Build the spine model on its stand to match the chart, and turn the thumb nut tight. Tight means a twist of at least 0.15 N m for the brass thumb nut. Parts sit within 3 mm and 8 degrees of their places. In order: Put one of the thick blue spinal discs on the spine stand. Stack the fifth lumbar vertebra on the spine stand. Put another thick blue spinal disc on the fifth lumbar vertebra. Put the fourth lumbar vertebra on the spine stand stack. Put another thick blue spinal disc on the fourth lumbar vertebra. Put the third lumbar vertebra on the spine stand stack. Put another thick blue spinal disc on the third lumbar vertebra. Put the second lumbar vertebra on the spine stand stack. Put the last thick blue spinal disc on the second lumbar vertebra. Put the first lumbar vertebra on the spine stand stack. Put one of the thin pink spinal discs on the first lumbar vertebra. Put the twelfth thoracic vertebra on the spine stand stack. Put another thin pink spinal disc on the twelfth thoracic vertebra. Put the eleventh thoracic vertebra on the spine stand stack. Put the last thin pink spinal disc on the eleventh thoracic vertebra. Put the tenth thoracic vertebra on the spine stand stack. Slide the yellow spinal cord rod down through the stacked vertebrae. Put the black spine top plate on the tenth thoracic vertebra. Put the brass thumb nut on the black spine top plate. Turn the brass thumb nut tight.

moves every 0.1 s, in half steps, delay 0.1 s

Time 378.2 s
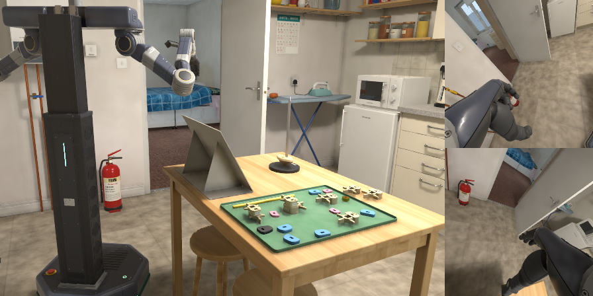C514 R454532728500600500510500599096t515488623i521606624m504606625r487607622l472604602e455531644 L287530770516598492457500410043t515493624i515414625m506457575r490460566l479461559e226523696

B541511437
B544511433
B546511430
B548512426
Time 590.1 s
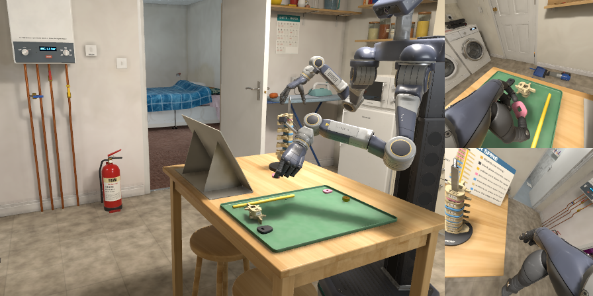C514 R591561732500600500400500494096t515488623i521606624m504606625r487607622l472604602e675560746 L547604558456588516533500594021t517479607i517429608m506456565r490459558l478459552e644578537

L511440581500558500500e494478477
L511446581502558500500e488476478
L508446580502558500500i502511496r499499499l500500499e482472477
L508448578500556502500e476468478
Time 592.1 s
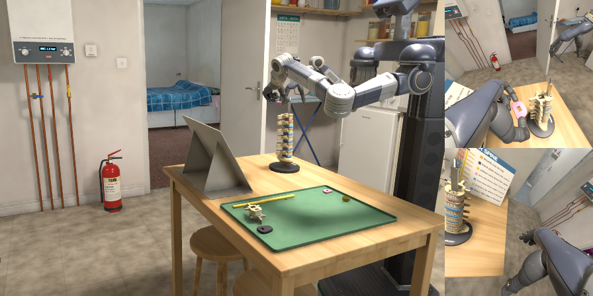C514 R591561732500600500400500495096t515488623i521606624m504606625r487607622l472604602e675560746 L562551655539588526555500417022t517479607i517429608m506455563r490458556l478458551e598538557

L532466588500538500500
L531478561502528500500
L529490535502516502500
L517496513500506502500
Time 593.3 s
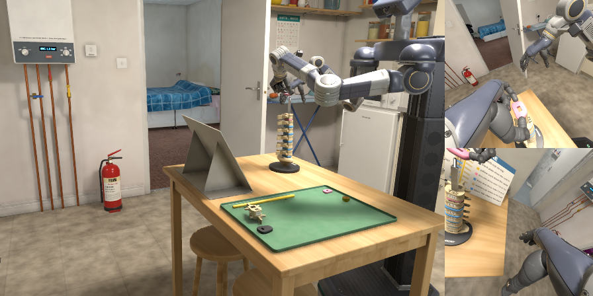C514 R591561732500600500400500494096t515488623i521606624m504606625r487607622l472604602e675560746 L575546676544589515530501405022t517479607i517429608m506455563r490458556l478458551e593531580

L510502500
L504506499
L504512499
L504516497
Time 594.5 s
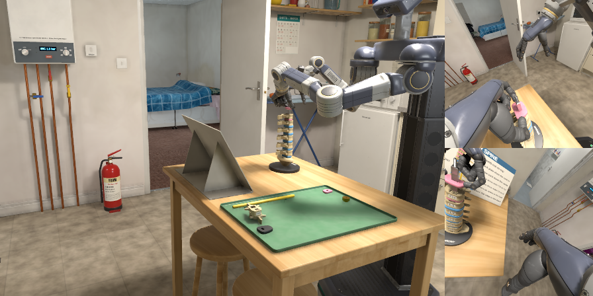C514 R591561732500600500400500494096t515488623i521606624m504606625r487607622l472604602e675560746 L576563676543589515531501405022t517479607i517430608m506455563r490458556l478458551e596540578

L502522498
L502510498
hold
hold
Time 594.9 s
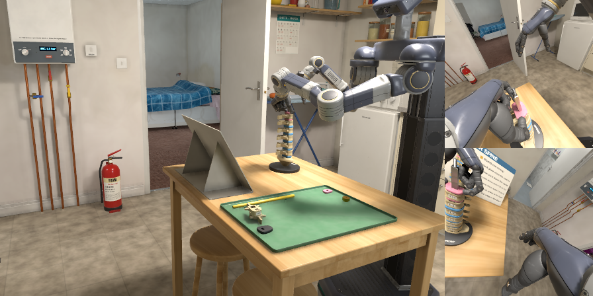C514 R591561732500600500400500494096t515488623i521606624m504606625r487607622l472604602e675560746 L576567676543589516531502405022t517479607i517429608m506455563r490457556l478458551e597544577

Lt499490497i501510496
Lt500492501i500506503
Lt500501511i498492514m500501503r500500502l500500501
Lt498516517i497473517m500500506r500501504l501501503
Lt496528514i498466511m500499508r500502507
Lt498529505m500500506r500502507l501502507
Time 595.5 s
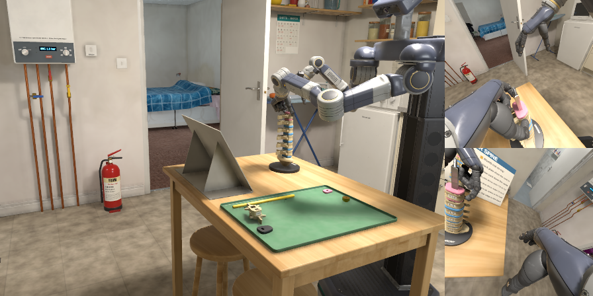C514 R591561732500600500400500494096t515488623i521606624m504606625r487607622l472604602e675560746 L576568676543589515531501405039t516487622i514411625m506456567r490458558l478459553e597544577

Lt501518499i501491498m500500505
Lt501508498i501497499m500501504r500501503
Lr500500502l500500502
Lt499502500
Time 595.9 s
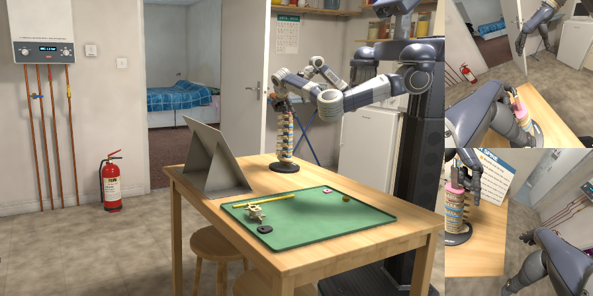C514 R591561732500600500400500494096t515488623i521606624m504606625r487607622l472604602e675560746 L576568676543589515531501405070t515510623i515395624m506456574r490460565l479461559e597544577

L500490498t500488502i500513502
L495472497t500483502i500518502
L486460488t500485501i500516501e491472497
L470462471500498500500t500490500i500512500
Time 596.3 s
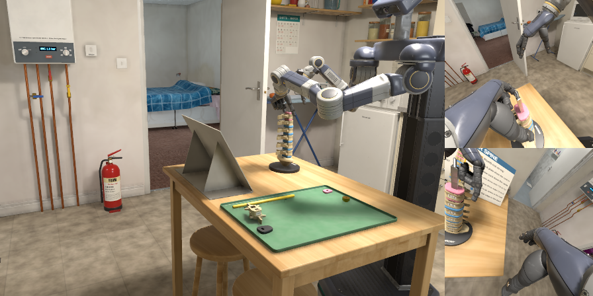C514 R591561732500600500400500494096t515488623i521606624m504606625r487607622l472604602e675560746 L575564676543589515531502405051t515499625i515409626m506456574r490460566l478461559e596543578

L456474449500494500500t500491499i500505500
L448492424500486500500t500494500i500505500
L444508404500478500500t500496500i500505500
L450520393500474500500t500499500i500501500e518518421
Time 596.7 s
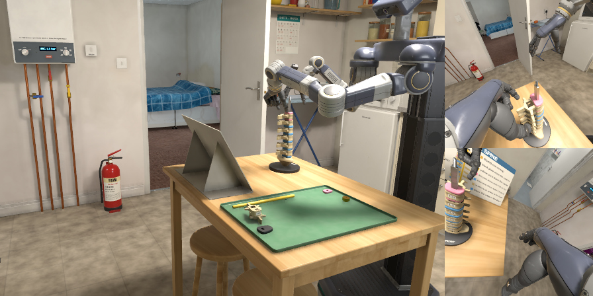C514 R591561732500600500400500494096t515488623i521606624m504606625r487607622l472604602e674560746 L564560663541589519539501408037t515489624i515417625m506456574r490460566l478461559e595539572

L456526390498472502500t500494500i500506500m500500499r500500499l501500499e526520418
L460530389498470502500t500497500i500501500m500501500r500500501l501500500e531524423
L464530391498468500500t500495500i500507500m500500499r500500499e536526428
L466532390498466500500t500501500i500499500m500500501r500500501l500500501e542526431
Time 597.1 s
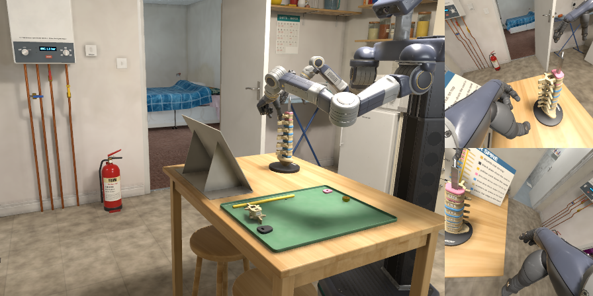C514 R591561732500600500400500494096t515488623i521606624m504606625r487607622l472604602e675560746 L554566639536590527558501419031t515485625i515422625m506457574r490460566l479461559e601544553

L470534390498464500500t500501500e547526435
L471534387498462500500e548524440
L471534387498462500500
L474536389498462498500
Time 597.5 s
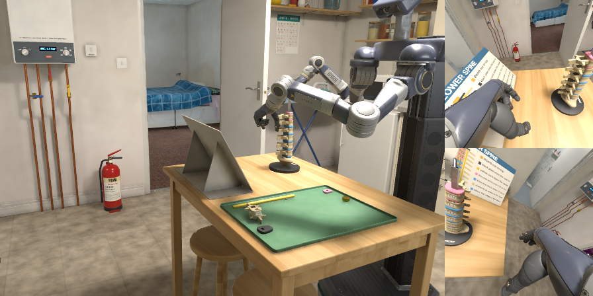C514 R591561732500600500400500494096t515488623i521606624m504606625r487607622l472604602e675560746 L546574615527590535579500439032t515486625i515421625m506456575r490460566l479461560e612550538

L476538391498462498500
L476538391496460501500m500500499e548518465
L478538390496460501500e545512467
L480540390498462498500e542514476
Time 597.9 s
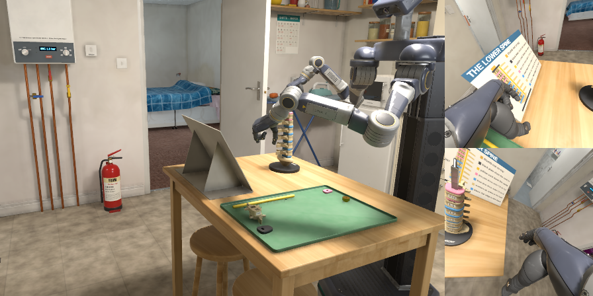C514 R591561732500600500400500494096t515488623i521606624m504606625r487607622l472604602e675560746 L540583590516591540594499465032t515486625i515421625m506456574r490460566l479461560e623556530

L480540390498464498500e538516483
L480542390498464498500e532514486
L480542392498464500500e528512489
L482544391498466500500e523510492
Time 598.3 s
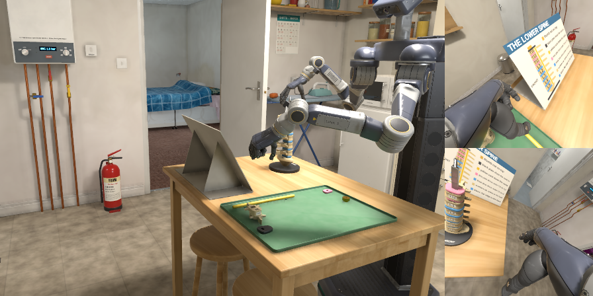C514 R591561732500600500400500494096t515488623i521606624m504606625r487607622l472604602e675560746 L534592566505591542600497493032t515486625i515421625m506456574r490460566l479461560e632559525

L485546393498468498500e516508497
L485548393498470498500e508504501
L483550397498472500500e502502502
L485550409498476500500
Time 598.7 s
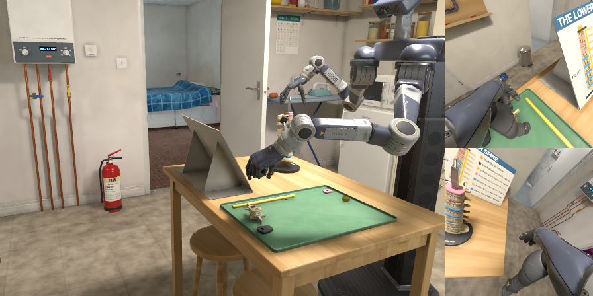C514 R591561732500600500400500495096t515488623i521606624m504606625r487607622l472604602e675560746 L530603542496591541598496517032t515486625i515421625m506456574r490460566l479461560e636561524

L491548428498482500500
L496540454498490500500
L498528476
L501514494500498500500
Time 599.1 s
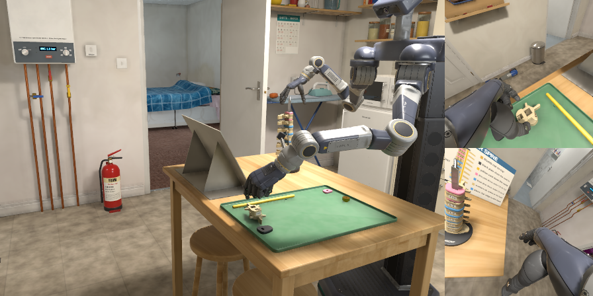C514 R591561732500600500400500494096t515488623i521606624m504606625r487607622l472604602e675560746 L528613528492591540596496528032t515486625i515421625m506456574r490460566l479461560e635562526

L502502500
hold
hold
hold
L500518502
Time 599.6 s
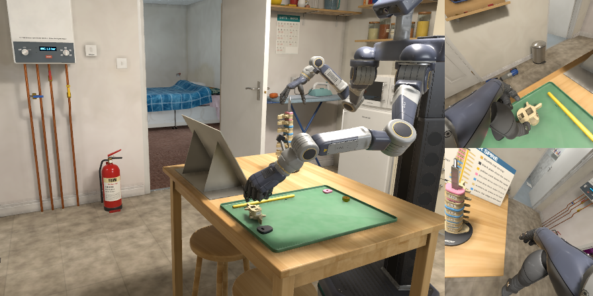C514 R591561732500600500400500494096t515488623i521606624m504606625r487607622l472604602e675560746 L528614527492591540596496529032t515486625i515421625m506456574r490460566l479461560e634562526

L498536502498500502500
L500542502
L500538500
L500528500
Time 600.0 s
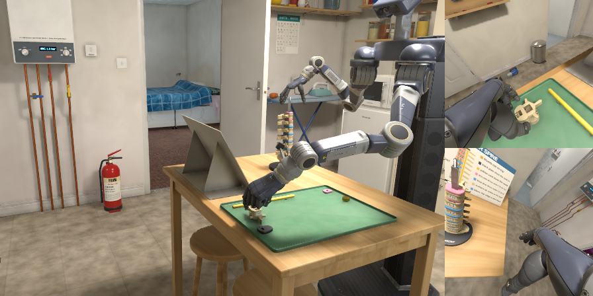C514 R591561732500600500400500494096t515488623i521606624m504606625r487607622l472604602e675560746 L527622528491591539596497529032t515486625i515421625m506456574r490460566l479461560e634564529

L502516502
L502506502
hold
hold
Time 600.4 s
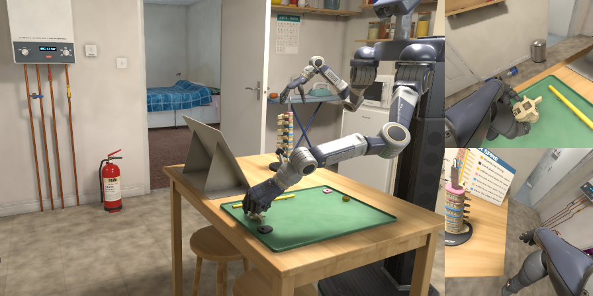C514 R591561732500600500400500494096t515488623i521606624m504606625r487607622l472604602e675560746 L527625528491592539596497529032t515486625i515421625m506456574r490460566l479461560e633566530

L502500498t500496500i500504500
Lt500495500i500505500
L502500500t500495500i500505500
Lt500495500i500505500
Lt500496500i500505500
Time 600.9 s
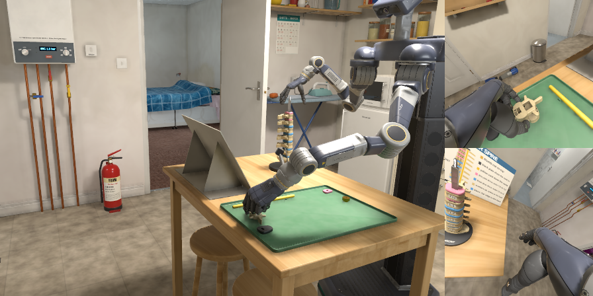C514 R591561732500600500400500494096t515488623i521606624m504606625r487607622l472604602e675560746 L527625527491592539596497529026t515482625i515425625m506456574r490460566l479461560e632566530

Lt500496500i500505500
Lt500499500i500501500
Lt500494499i500506499r500500499l500500499
Lt501487497i501513497m500500497r500500497l500500497
Lt501482495i502518495l501500497
Lt501483496m500500497r500500497
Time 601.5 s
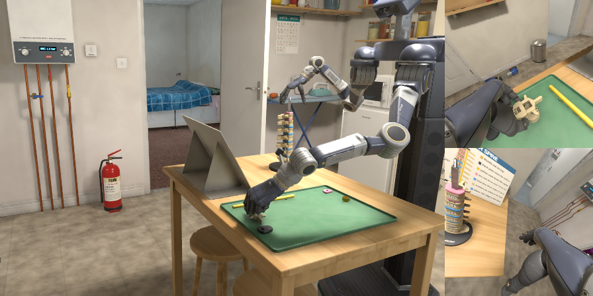C514 R591561732500600500400500494096t515488623i521606624m504606625r487607622l472604602e675560746 L527626527491592539596497529020t515478624i515429625m506456573r490460565l478461559e632566530

L502494502t501483496i502518496m500500497r500500497l501499498
L502476502m500500497l501500498
L504456501500502500500m500500497r500500497l500500498e509486480
L513440506500512500500i503518495m500500497r500500497l500500498e514482475
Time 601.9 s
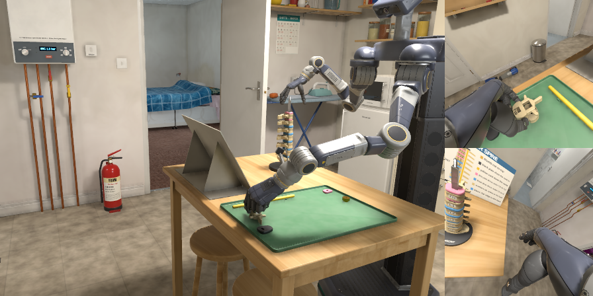C514 R591561732500600500400500494096t515488623i521606624m504606625r487607622l472604602e675560746 L527624528491592539596497529019t515477624i514430625m506456569r490460562l479460556e633565530

L526436511500524500500e514486479
L542454521498538500500m500500497r500499497l500499498e518494485
L554476527498550502500e516498489
L558494528498556502500
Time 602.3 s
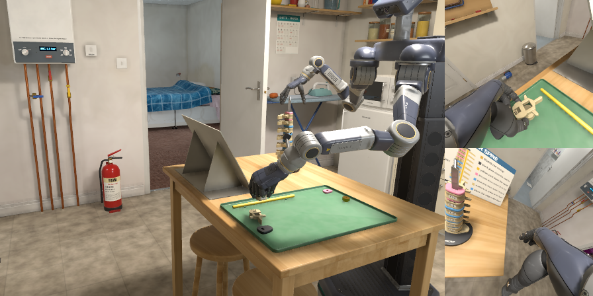C514 R591561732500600500400500494096t515488623i521606624m504606625r487607622l472604602e675560746 L533612530497592539599498512019t515478624i515430625m506456566r490460559l479460553e637563525

L556502528498558502500m500499498r500499498l500499498
L556510528498558500500
L556516528498558500500
L554526529498556502500r499498499
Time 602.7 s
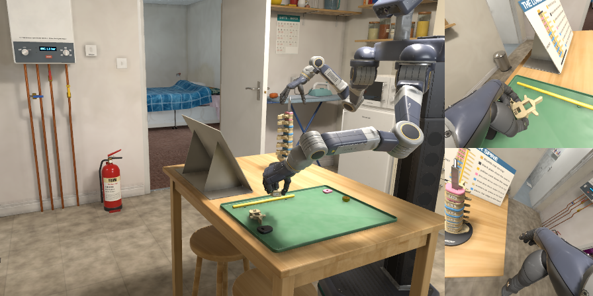C514 R591561732500600500400500494096t515488623i521606624m504606625r487607622l472604602e675560746 L546612536512593535595499469020t515478624i515430625m506455563r490458556l478459551e639563524

L552538527498554502500
L540556519500540500500e482502511
L525568512500524500500e479504516
L511556504500512500500
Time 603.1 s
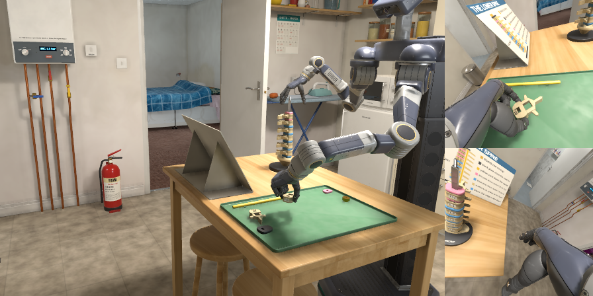C514 R591561732500600500400500494096t515488623i521606624m504606625r487607622l472604602e675560746 L557621542523593527577500436020t515478624i515430625m506455563r490457556l478458551e636564526

L504536501
L502516500
L502504500
hold
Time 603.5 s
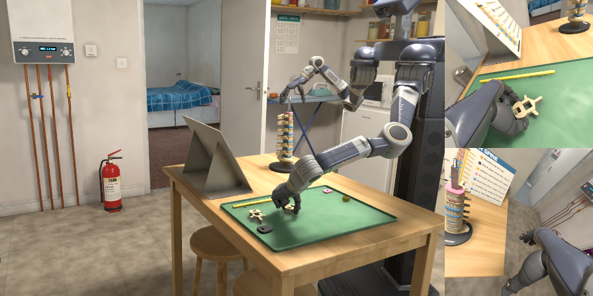C514 R591561732500600500400500494096t515488623i521606624m504606625r487607622l472604602e675560746 L558630542525593526573500432020t515478624i515430625m506455563r489457556l478458551e633565529

hold
L500500500t501486497i502513497
Lt500495499i500504499
Lt500501500i500499500
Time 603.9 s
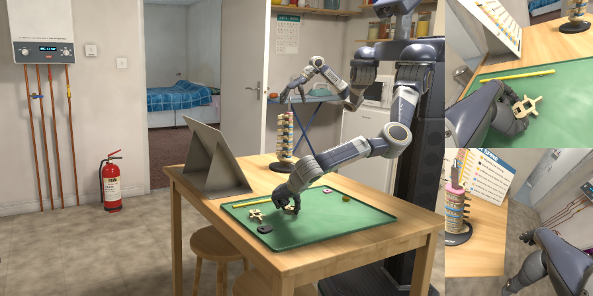C514 R591561732500600500400500494096t515488623i521606624m504606625r487607622l472604602e675560746 L558631542525593526573500432020t515478624i515430625m506455563r489457556l478458551e633565529

L502494500t500502500i500498500
L502478500t500503500i500497500
L500460500t500504500i500496500
L491446496500494500500t500507500i500493500m500501505r500502504l500501504
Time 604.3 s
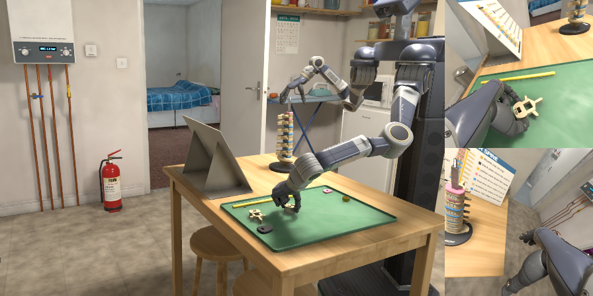C514 R591561732500600500400500494096t515488623i521606624m504606625r487607622l472604602e675560746 L558627542525593526573500432024t515480624i515427625m506455563r489457556l478458551e634565529

L480440493502486500500t500505500m500502507l500501503
L469450487504470499500m500502508r500502507l501502506
L458466483504456497500i500499500m500500506r500500504l501500503e506492491
L456478482506450497500m500499504r500500504l500500503e507496493
